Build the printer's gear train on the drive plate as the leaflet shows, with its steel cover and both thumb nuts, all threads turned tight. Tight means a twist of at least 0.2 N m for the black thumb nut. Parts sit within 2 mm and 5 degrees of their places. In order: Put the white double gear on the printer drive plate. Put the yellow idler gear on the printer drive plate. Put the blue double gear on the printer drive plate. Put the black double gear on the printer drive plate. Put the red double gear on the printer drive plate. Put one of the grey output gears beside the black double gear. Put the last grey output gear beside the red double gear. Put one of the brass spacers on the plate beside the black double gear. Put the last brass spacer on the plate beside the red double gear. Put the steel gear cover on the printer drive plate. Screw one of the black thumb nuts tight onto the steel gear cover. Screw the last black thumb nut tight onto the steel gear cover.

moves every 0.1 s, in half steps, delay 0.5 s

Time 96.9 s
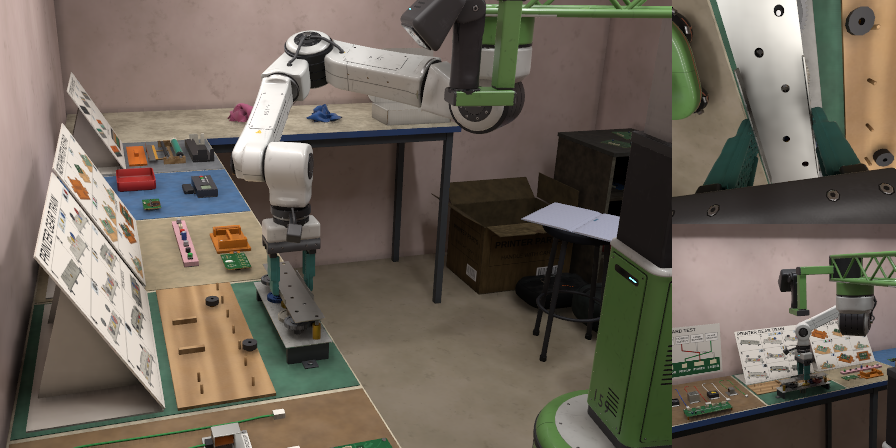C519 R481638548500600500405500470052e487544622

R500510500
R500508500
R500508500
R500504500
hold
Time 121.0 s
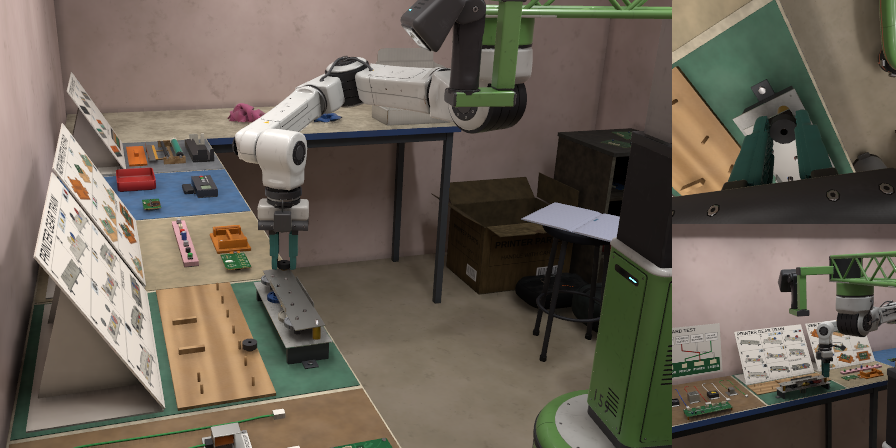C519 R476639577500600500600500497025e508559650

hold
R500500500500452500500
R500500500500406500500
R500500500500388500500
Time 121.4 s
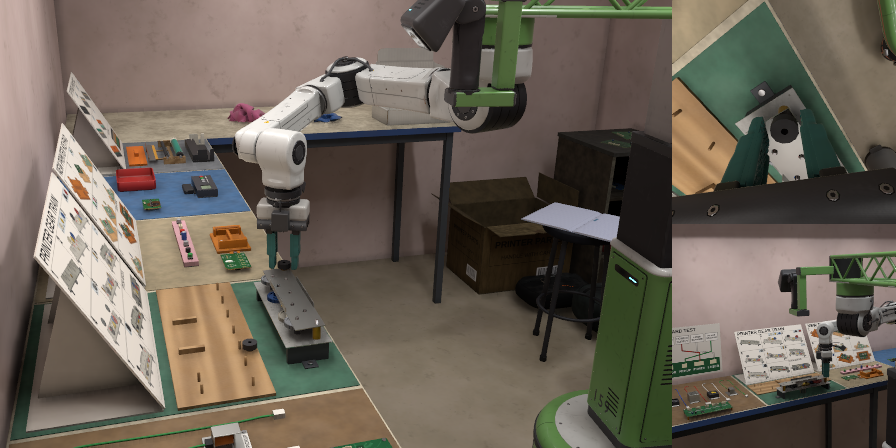C519 R476639577500600500600500491033e508560650

R502500500500386500500
R500500500500384500500
R500498500500384500500
R500498500500386500500
R500500500500386500500
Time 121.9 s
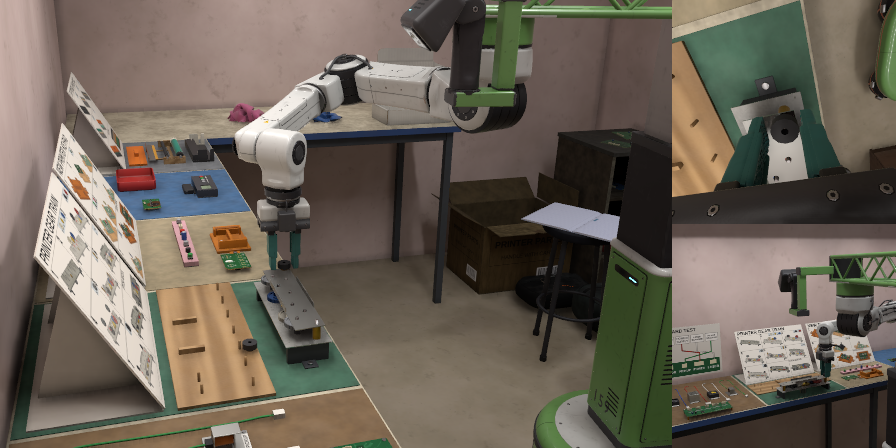C519 R476639577500600500594500533033e508558650

R500500500500386500500
R500500500500384500500
R502498500500384500500
R500498500500386500500
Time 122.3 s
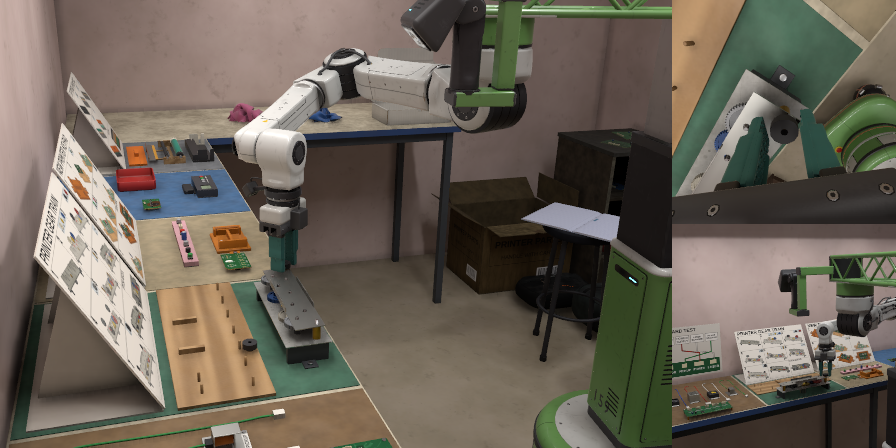C519 R476639577500600500538500592033e507555649

R500500500500386500500
R500500500500384498500
R500498500500384498500
R500498500498386500500
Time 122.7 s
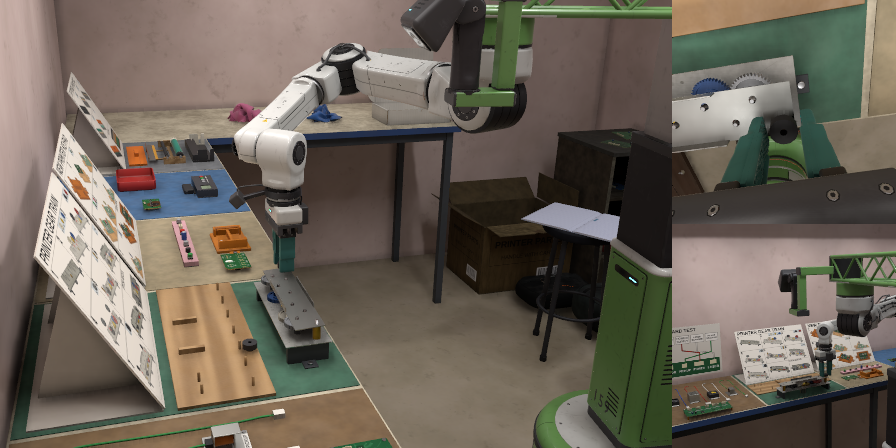C519 R476639577500600500448500585033e506551648

R502500500498386500500
R502500500500386500500
R500500500500384500500
R500500500500384500500
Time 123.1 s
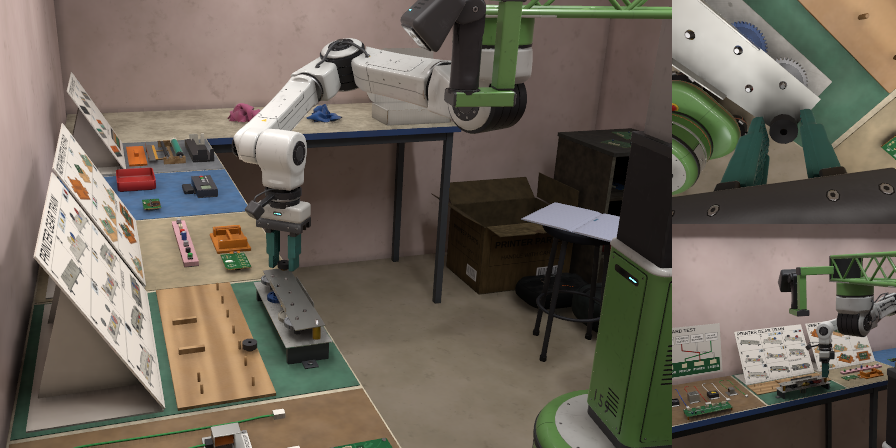C519 R476639577500600501402500518033e505549647

R500500500500386500500
R500498500500386500500
R500498500500384500500
R500498500500384500500
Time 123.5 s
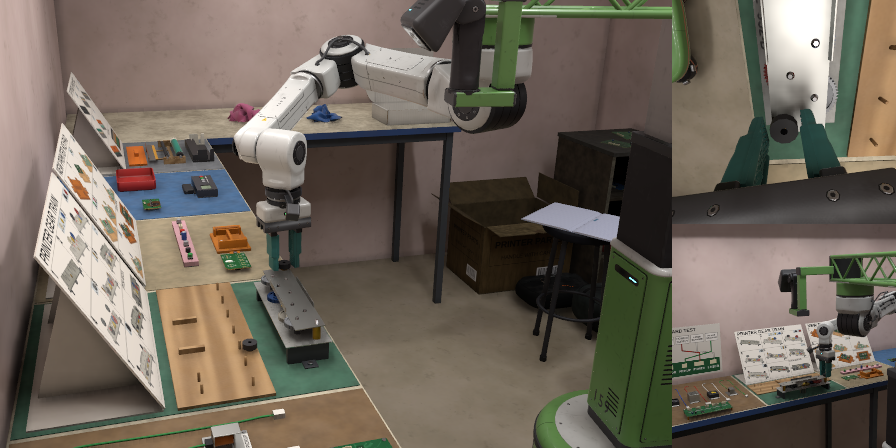C519 R476639577500600500421500439033e505548647

R500500500500386500500
R500500500500392500467
R500500500500426500500
R500498500500464500500
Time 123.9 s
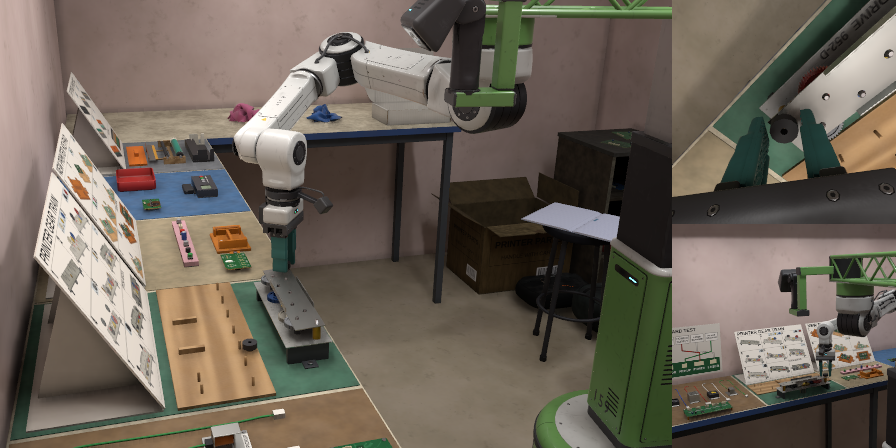C519 R476639577500600500492500400033e505546646

R502500500500488500500
hold
hold
hold
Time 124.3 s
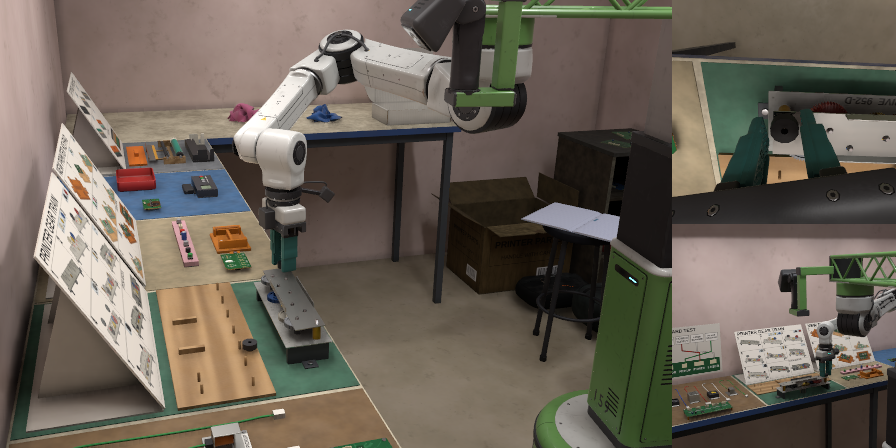C519 R476639577500600500560500420033e505545646

hold
R500500500502546500500e498508500
R500500500502594500500
R500500500500614500500
R500500500500614500500
R500500500500614500500
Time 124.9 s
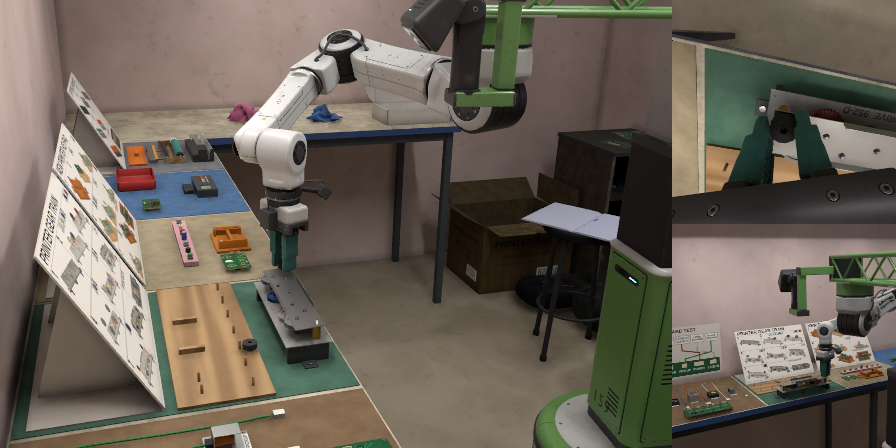C519 R476639577500600499564500423024e505545646

R500500500500614500500
R500500500500616500500
R500500500500616500500
R500500500500614500500
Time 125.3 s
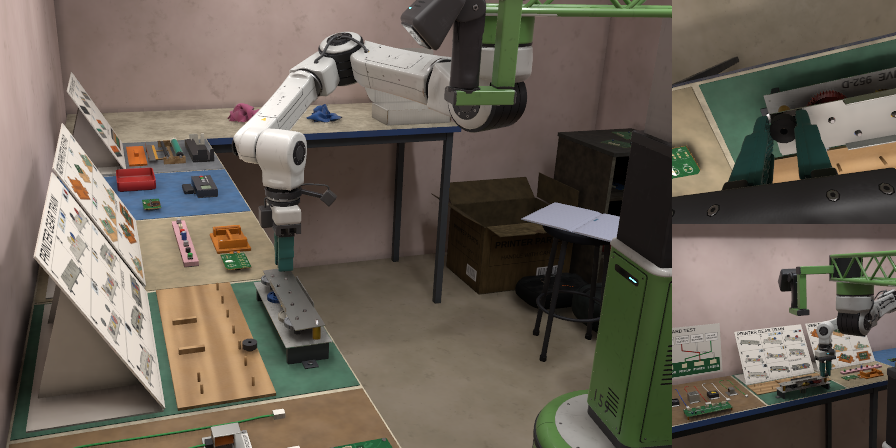C519 R476639577500600500506500400024e505547646

R500500500500614500500
R500500500502616500500e503512506
R500500500502616500500
R500500500500616500500
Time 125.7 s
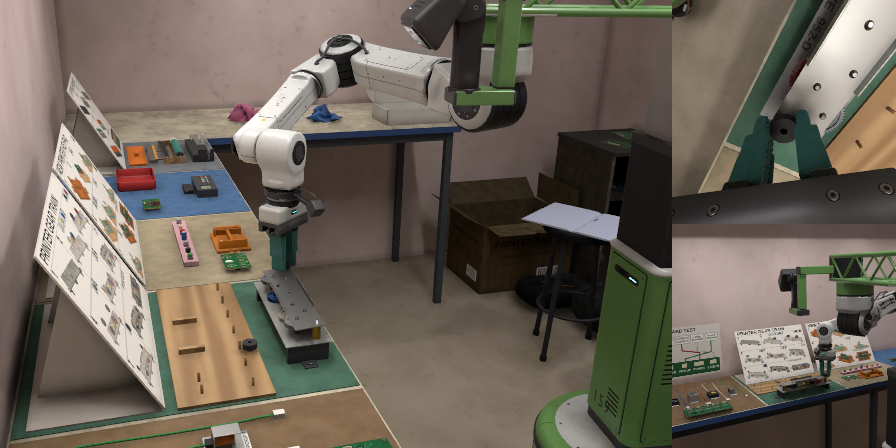C519 R476639577500600500430500429024e505548647

R500500500500614502500
R500500500500614502500
R500500500500616502500
R500500500502616500500
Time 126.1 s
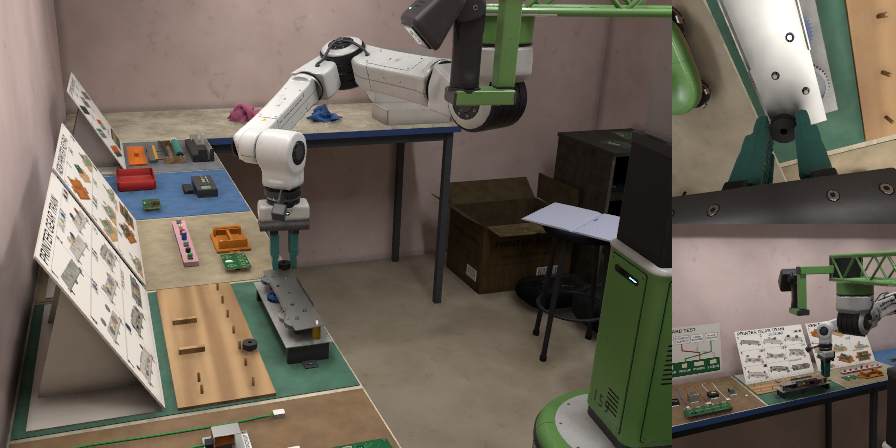C519 R476639577500600500400500505024e506550647

R498500500502614500500
R498500500502614500500
R498500500502616502500
R498500500502616502500
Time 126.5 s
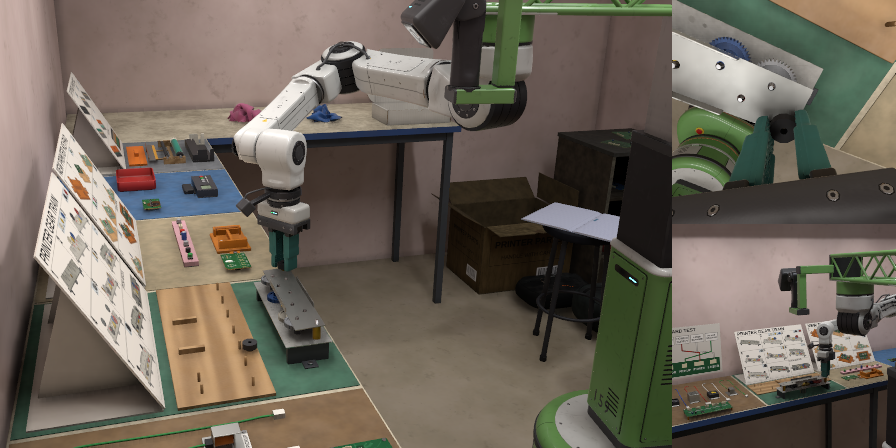C519 R476639577500600500436500577023e506552648

R500500500502614500500
R500500500500614500500
R500500500502616500500
R500500500502616500500
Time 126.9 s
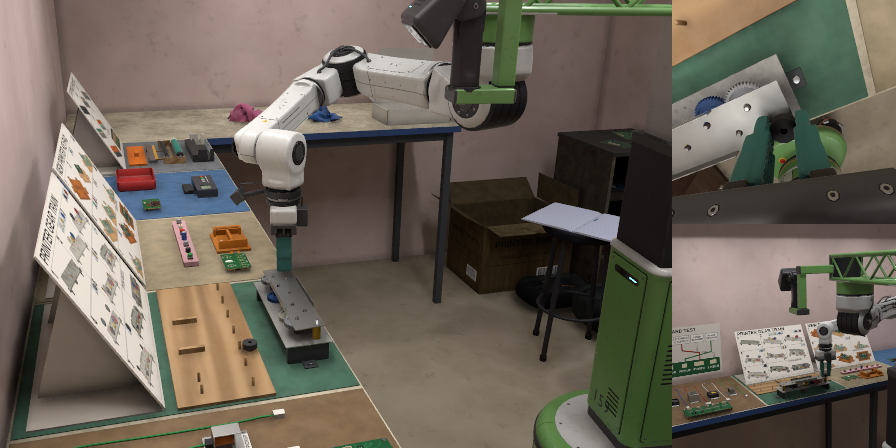C519 R476639577501600500504500600023e507554649

R500500500500608500510
R500500500500574500500
R500500502500536500500
R500500500500512500500
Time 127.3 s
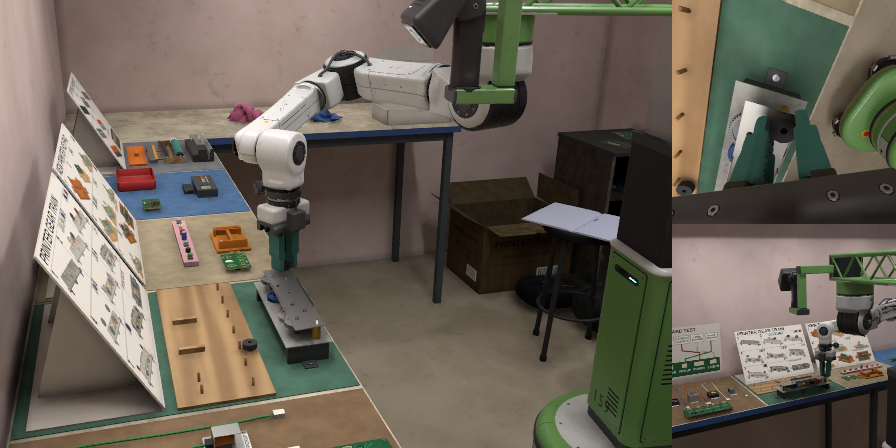C519 R476639577500600500583500555023e507557649

hold
R500500500500500500500
hold
hold
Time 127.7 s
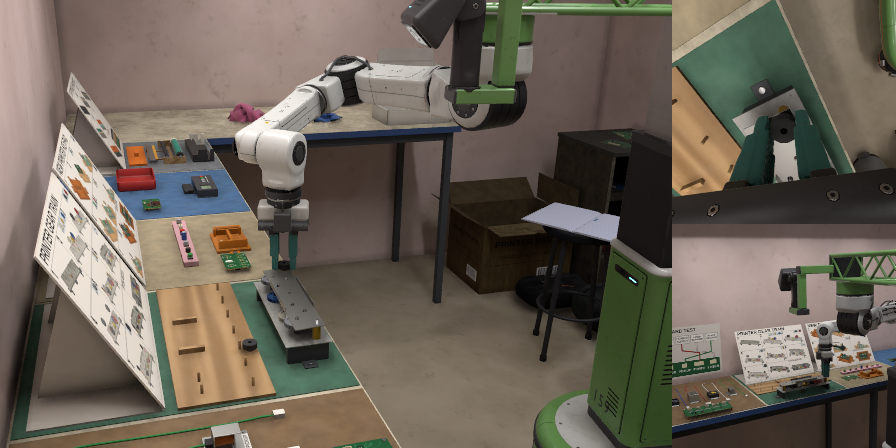C519 R476639577500600500600500494023e508559650

hold
hold
R500498500500458500500
R500498500500414500500
R500500500500394500500e496490498
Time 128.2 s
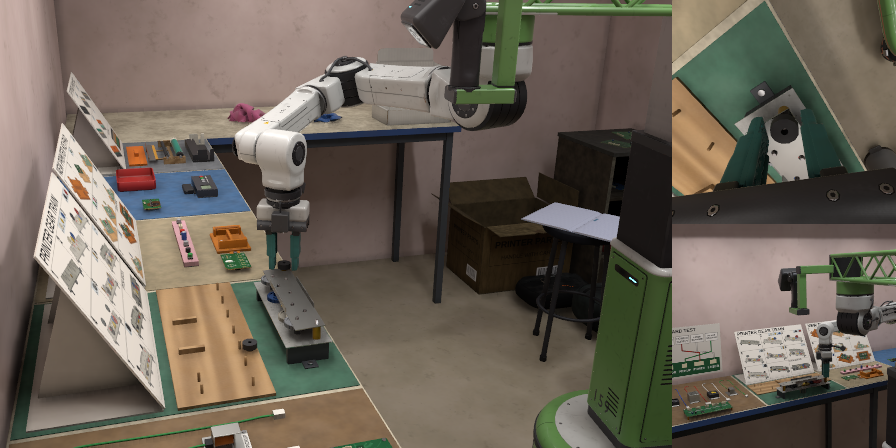C519 R476640577500600500600500491033e508559650

R502500500500394500500
R502498500500394500500
R500498500500394500500
R500500500500394500500
R500500500500392500500
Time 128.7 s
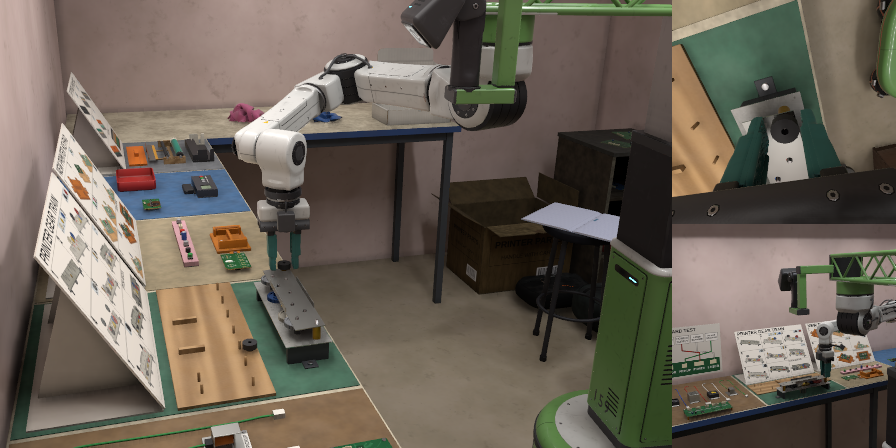C519 R476639577500600500595500530033e508558649

R500498500500392500500
R500498500500394500500
R500500498500394500500
R500500498500394500500
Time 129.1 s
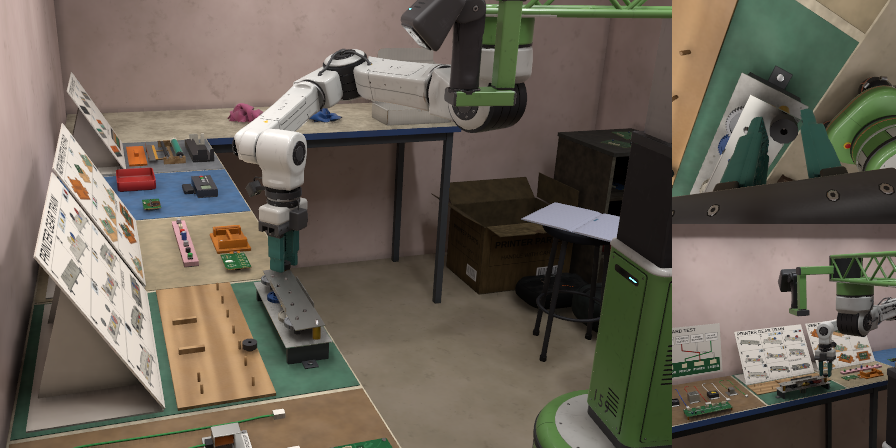C519 R476640577500600500547500588033e507555649

R500500500500394498500
R502500502500394498500
R500500500500394500500
R500498500498392500500
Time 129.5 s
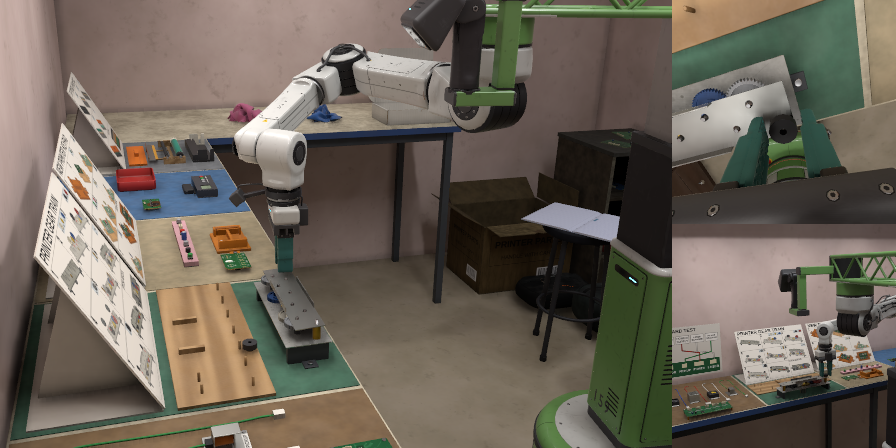C519 R476639577500600500471500596033e506552648

R500498500498392500500
R500500502500394500500
R500500500500394500500
R500500500500394500500
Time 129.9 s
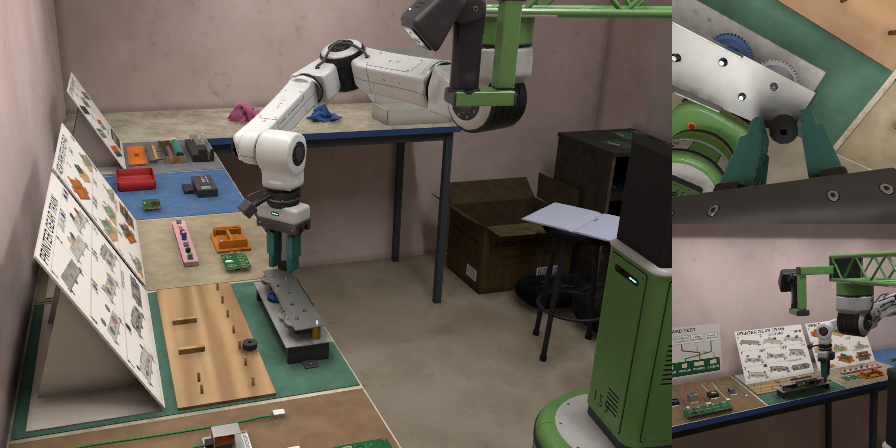C519 R476640577500600501413500548033e505550647

R502498500500394500500e502500502
R502498500500394500500
R500500500500394500500
R500500500500394500500
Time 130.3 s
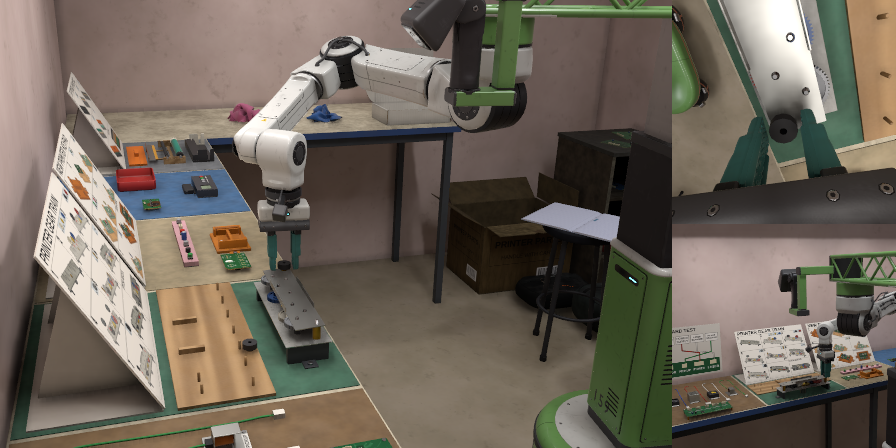C519 R476640577500600500407500464033e505548647

R500500500500392498500
R500498500500398500467
R500498500500430500500
R500500500500466500500
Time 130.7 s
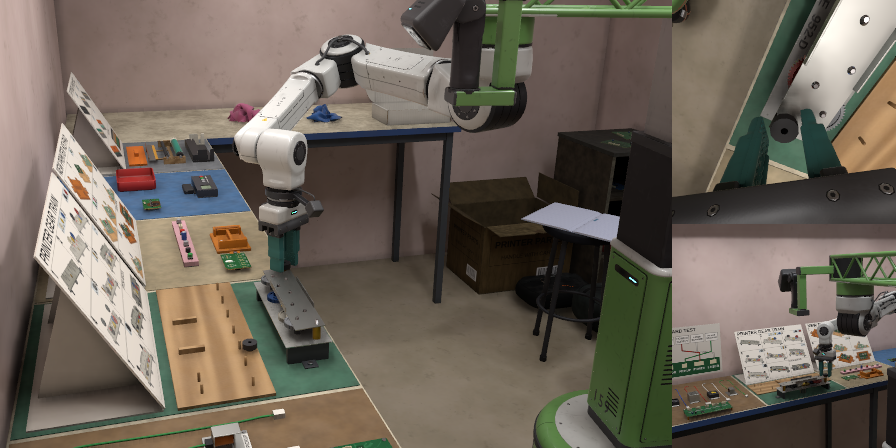C519 R476639577500600500450500413033e505548647

hold
R500500500500498500500
hold
hold
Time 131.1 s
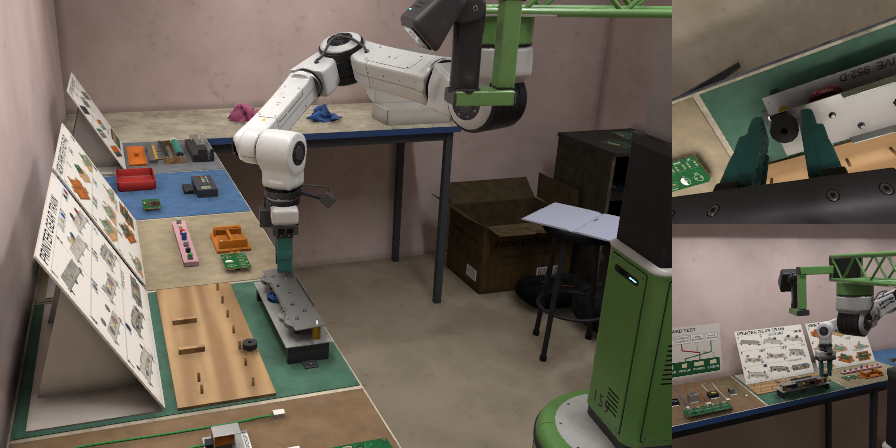C519 R476639577500600500525500403033e505546646

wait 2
R500500500502542500500
R500500500502586500500
R500500500500604500500
R500500500500606500500
R500500500500606500500
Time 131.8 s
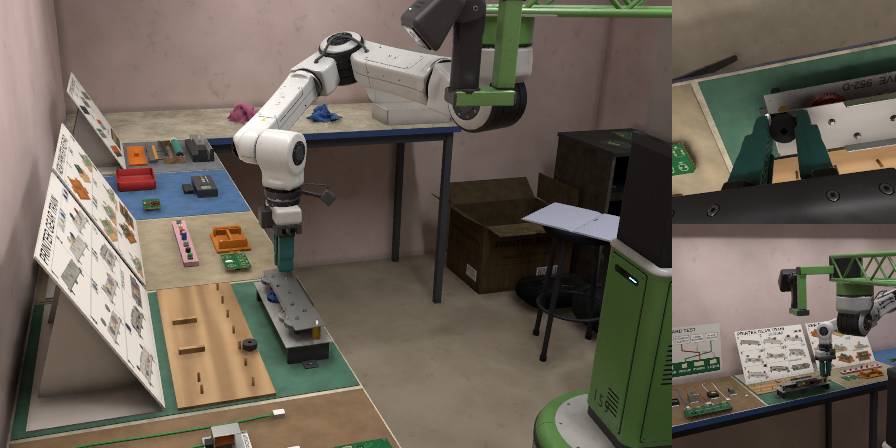C519 R476640577500600500530500405025e505546646

R500498500500606500500e503512504
R500500500502606500500
R500500500502606500500
R500498500500606500500
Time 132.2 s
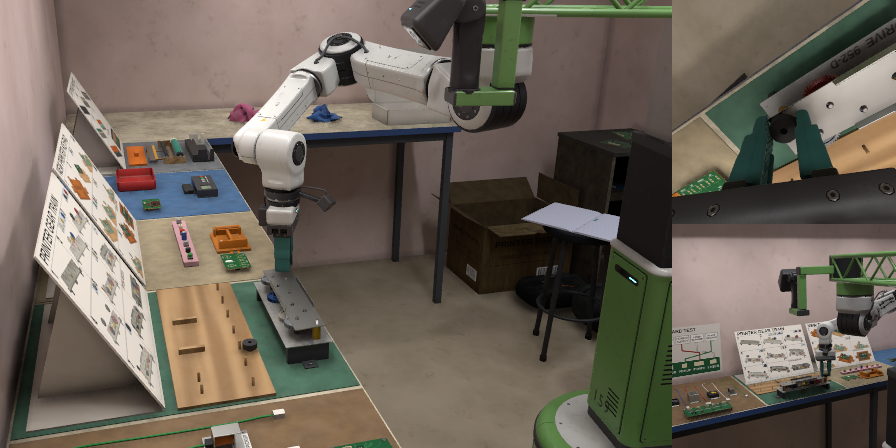C519 R476640577500600500481500402025e505547646

R500498500500606500500
R500498500500606500500
R500498500500606500500
R500498500500606500500
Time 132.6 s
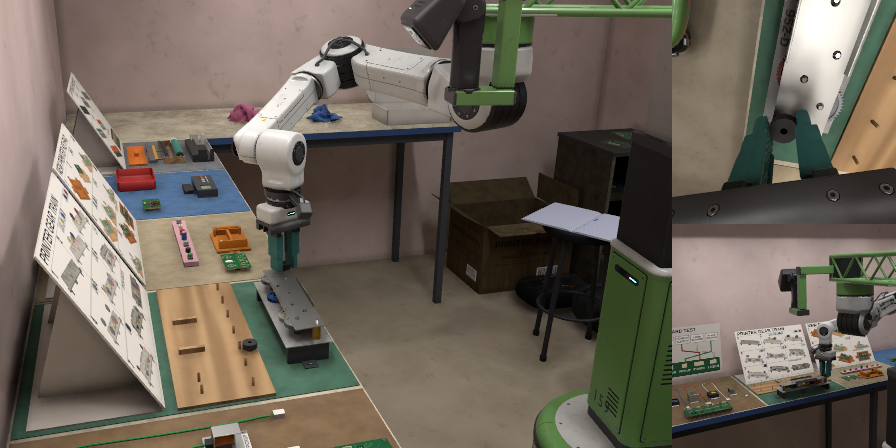C519 R476640577500600500413500451025e505549647

R500498500500606500500
R500498500502606500500e502516502
R500498500502604500500
R500498500500604502500
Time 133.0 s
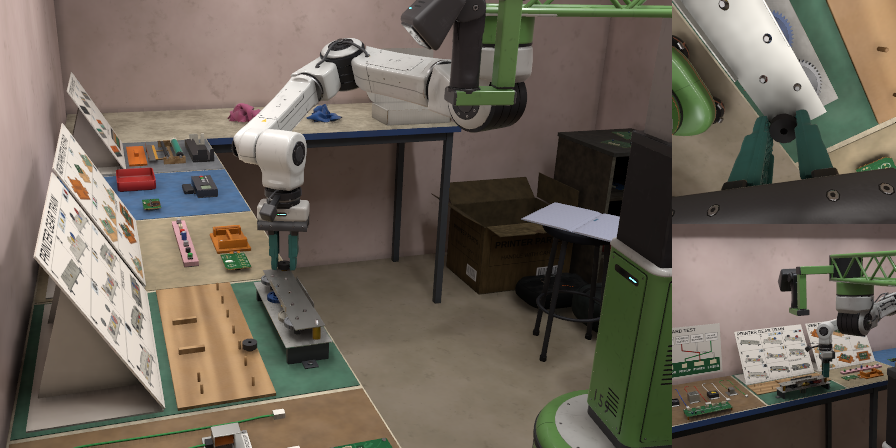C519 R476640577500600500401500516025e506550647

R498498500500606502500
R498498500502606500500
R498498500500606500500
R500498500500606500500
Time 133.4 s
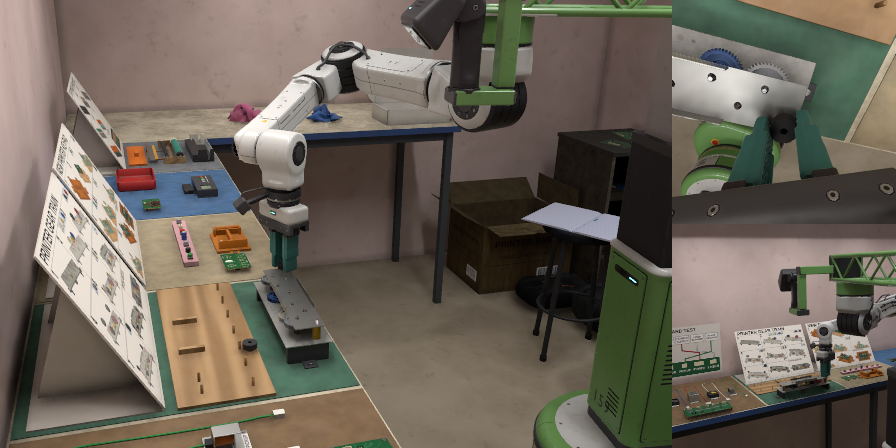C519 R476640577501600500448500586025e506553648

R502500500500600500500
R500500500502564500500
R500500500500526500500
R500500500500506500500
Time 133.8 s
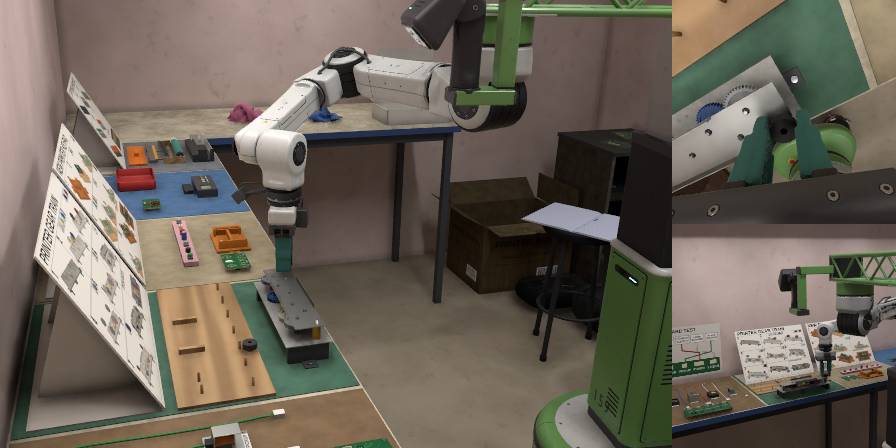C519 R476640577500600500512500599025e507554649

hold
hold
R500500500500528500500
R500500500500550500500
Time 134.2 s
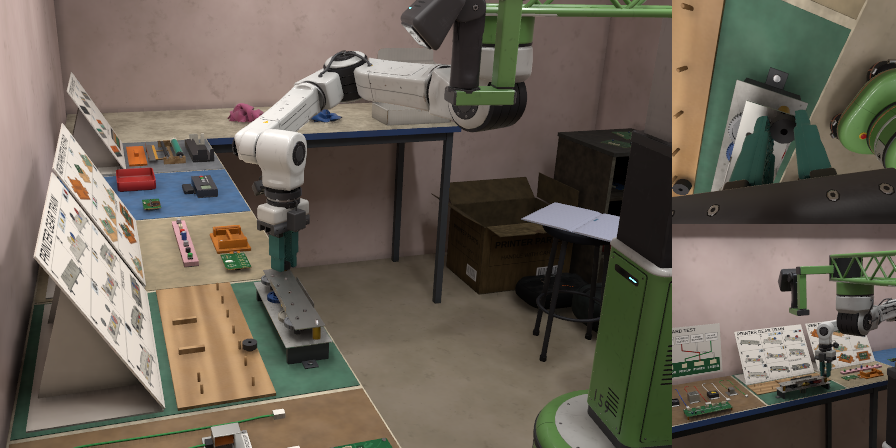C519 R476640577500600500571500571023e507556649

R500500500500540500500
hold
R500500500500506500500
hold
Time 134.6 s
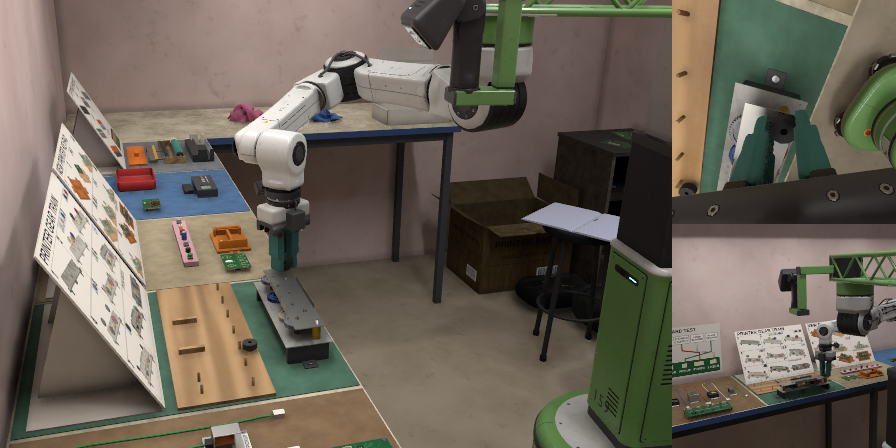C519 R476640577500600500576500565023e507557649

hold
R500500500500502500510
hold
hold
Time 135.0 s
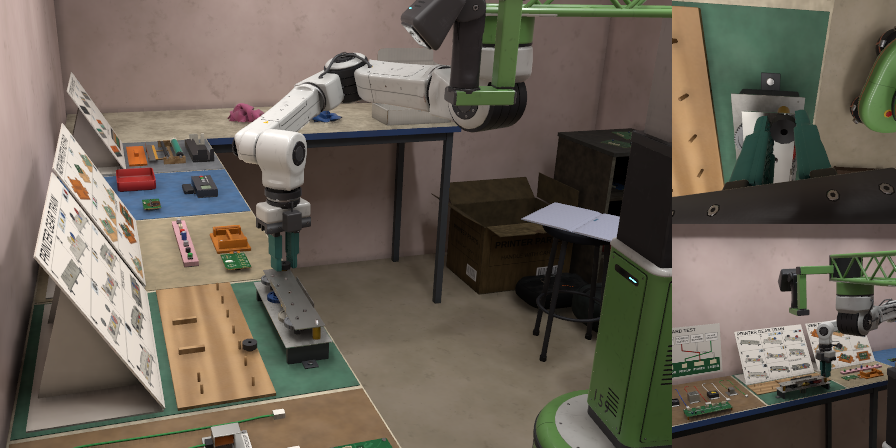C519 R476640577500600500586500552023e508557649

hold
hold
hold
R500490498500498500500
R500472496500492500500
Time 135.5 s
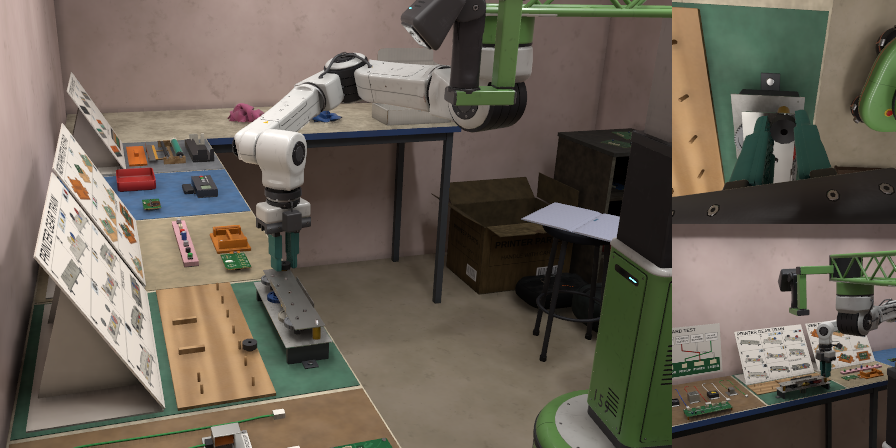C519 R476640577500600500586500551024e508557649

R498468484500466500504
R492478463500430500500
R488490446500404500500
R487494442500396500500
R489498442500394500500
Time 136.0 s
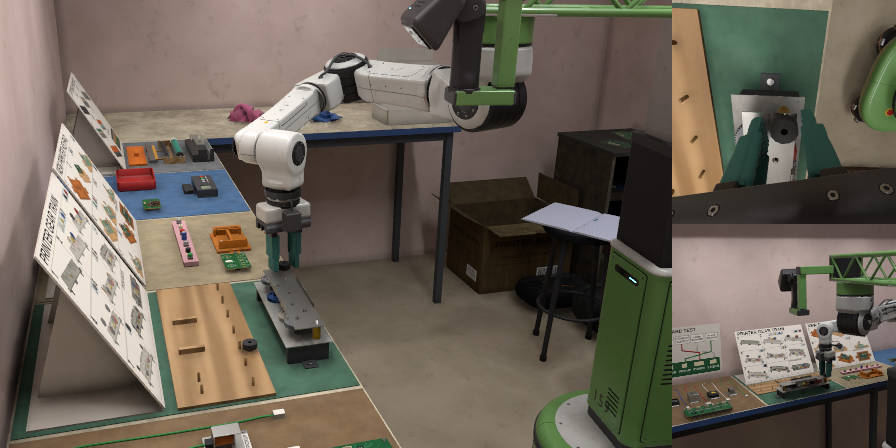C519 R476639577500600500586500551033e508557649

R489500440500394500500
R487500440500396500500
R487498442500396500500
R487498442498394500500
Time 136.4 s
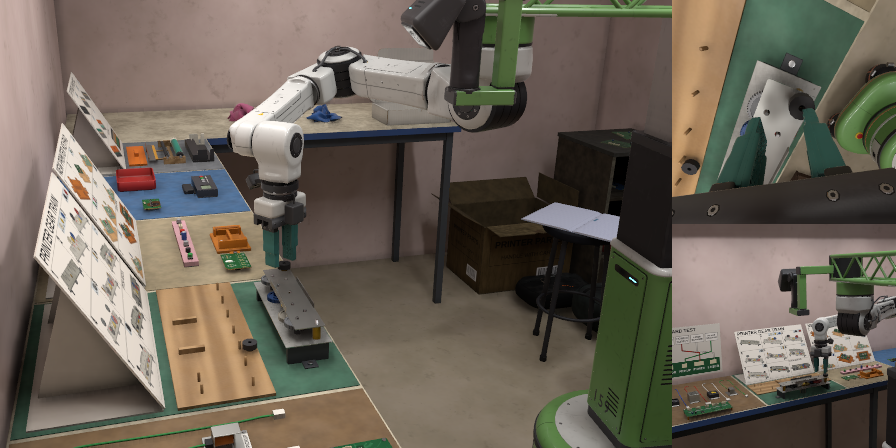C519 R475634570500600500556500583037e502553644

R487500442498394500500
R489500440500394500500
R489500440500396500500
R487500442500396500500
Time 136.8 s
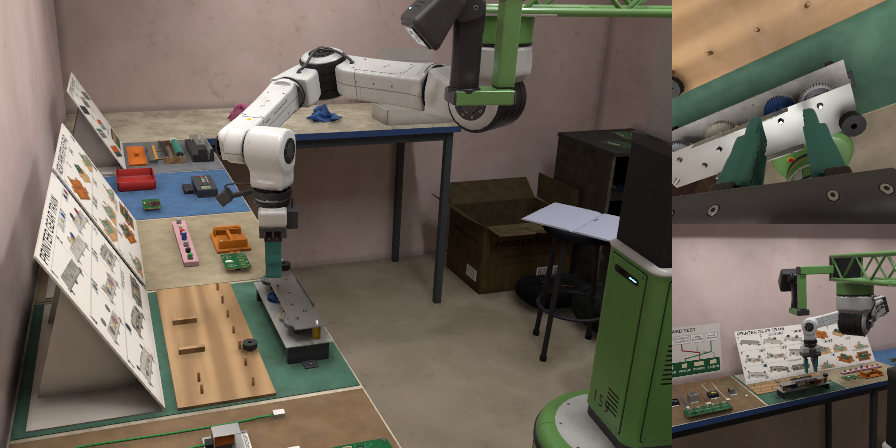C519 R472634556500600501473500596037e491553631

R487500442498394500500
R489502442498394500500
R489510444500394500500
R490524450500394500500
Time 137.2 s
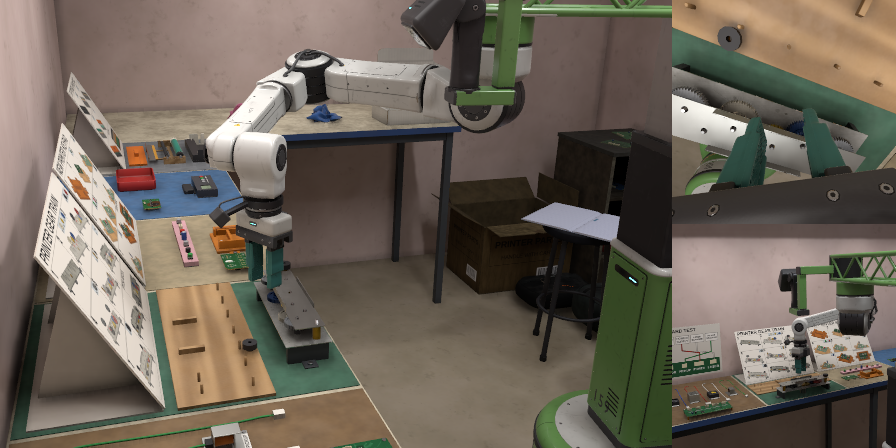C519 R469634543500600501413500550037e485553619

R493538459498394500500
R495544473498410500500
R496544485500438502500
R498534496500466502500
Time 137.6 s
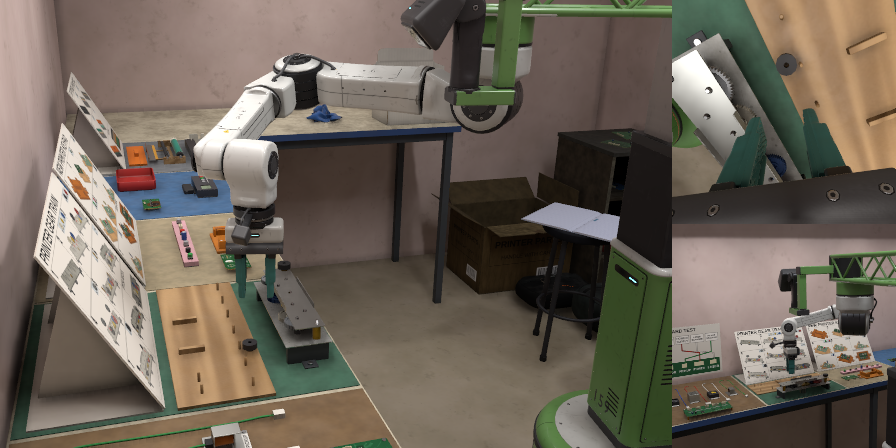C519 R466635531500600500403500476037e480555608

R500516498500486500500
hold
hold
hold
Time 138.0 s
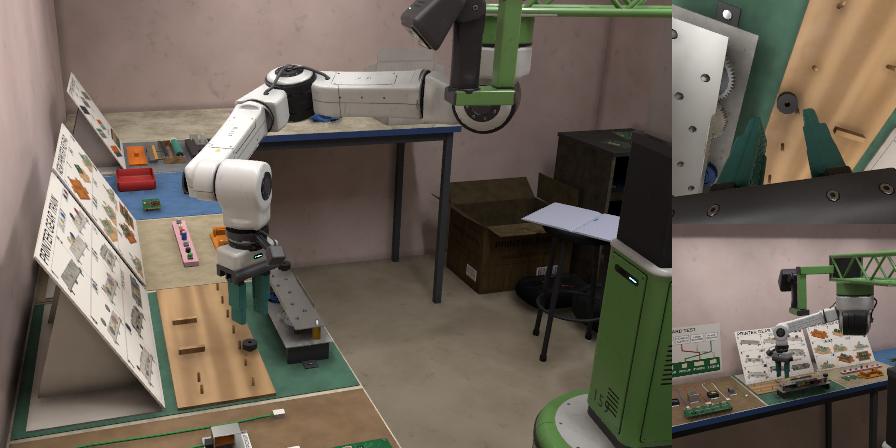C519 R465641524500600500436500423037e479559602

R500510502
R500520502
R500526500
R500526500
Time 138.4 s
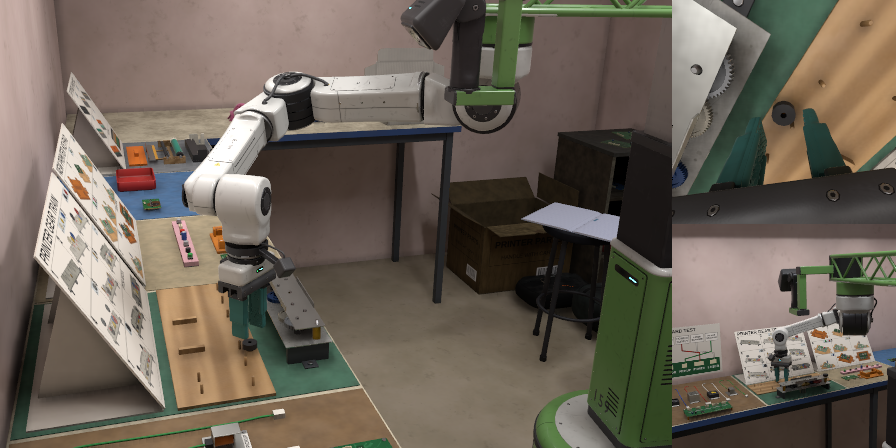C519 R465646523500600500449500414037e479562600

R500524500e502520500
R500520500e502518500
R500512500e502512502
hold
hold
